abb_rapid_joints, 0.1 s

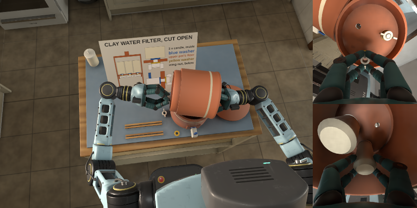R joints 5 36 -19 105 131 -69 115, 391 -63 1089, -5 99 13, -38 10 -92, 35, tips 19 -25 131, 19 26 131, -19 24 131, -19 -24 130. L joints 18 26 -13 92 118 -91 142, 421 83 1093, -23 -97 -3, 59 -17 79, 0, tips 18 7 130, 19 -7 131, -19 -6 131, -19 8 130. Torso joints 791. Base. Camera 116 150 1941, 32 -3 -95, -11 -99 0
T_ROB_R: MoveAbsJ [4.6,35.7,-18.7,104.9,131.0,-68.8,115.3], vmax, fine, tool0;
T_ROB_R: g_MoveTo 34.5;
T_ROB_R: Set_thumb [18.8,-25.0,130.5];
T_ROB_R: Set_index [18.6,25.7,130.6];
T_ROB_R: Set_middle [-18.6,24.5,130.9];
T_ROB_R: Set_ring [-18.6,-23.9,130.4];
T_ROB_L: MoveAbsJ [18.0,25.7,-12.6,92.0,117.5,-91.3,141.5], vmax, fine, tool0;
T_ROB_L: g_MoveTo 0.0;
T_ROB_L: Set_thumb [18.4,6.6,130.1];
T_ROB_L: Set_index [18.6,-7.1,130.6];
T_ROB_L: Set_middle [-18.6,-5.7,130.6];
T_ROB_L: Set_ring [-18.6,8.1,130.0];
Set_torso [791.1];
Set_base [0.0,0.0,0.0];

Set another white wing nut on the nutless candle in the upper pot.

T_ROB_R: MoveAbsJ [4.5,35.6,-18.7,104.9,131.0,-68.8,115.2], vmax, fine, tool0;
T_ROB_R: g_MoveTo 19.4;
T_ROB_R: Set_thumb [17.8,-8.9,125.5];
T_ROB_R: Set_index [20.6,-1.3,119.6];
T_ROB_R: Set_middle [-16.6,-1.6,120.8];
T_ROB_R: Set_ring [-16.6,1.1,120.4];
T_ROB_L: MoveAbsJ [17.7,25.2,-13.2,92.8,117.0,-90.4,141.8], vmax, fine, tool0;
T_ROB_L: Set_thumb [18.4,-11.9,119.7];
T_ROB_L: Set_index [18.6,22.8,110.7];
T_ROB_L: Set_middle [-18.6,22.3,111.3];
T_ROB_L: Set_ring [-18.6,-19.5,112.4];
Set_base [0.0,0.1,0.0];
